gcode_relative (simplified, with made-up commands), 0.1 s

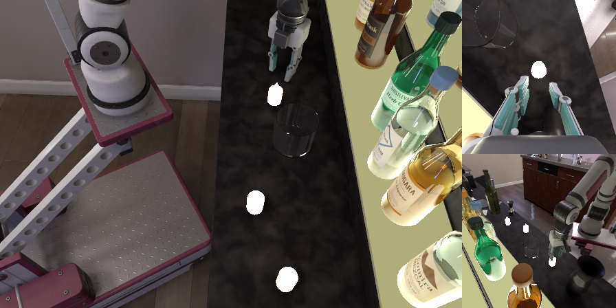R 639 -205 112, -1 1 -100, -51 86 1, 39. Camera 177 -759 777, 27 48 -83, 88 -48 1

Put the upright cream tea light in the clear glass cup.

G91 G1 X-3.2 Y-1.4 Z-5.5 A-0.2 B-0.3 C-0.5 S23.7
